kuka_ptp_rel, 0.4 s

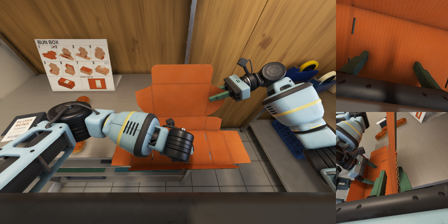R joints 74 41 -32 87 115 -83 -52, 536 -179 998, -7 90 -43, 99 0 -16, 27. L joints 99 9 -96 116 53 -96 108, 378 -27 838, 33 0 -94, 1 -100 0, 105. Torso joints 412. Base. Head 0 50. Camera 187 0 1313, 64 0 -77, 0 -100 0

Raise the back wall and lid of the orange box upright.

R: PTP_REL {A1 3.16, A2 2.56, A3 -2.72, A4 7.86, A5 -3.19, A6 -2.27, A7 8.32}
R: GRIP(15.5)
L: PTP_REL {A1 -0.16, A2 0.04, A3 -0.11, A4 -0.26, A5 -0.08, A6 0.25, A7 -0.17}
L: GRIP(106.1)
SET_torso({t1 1.0})
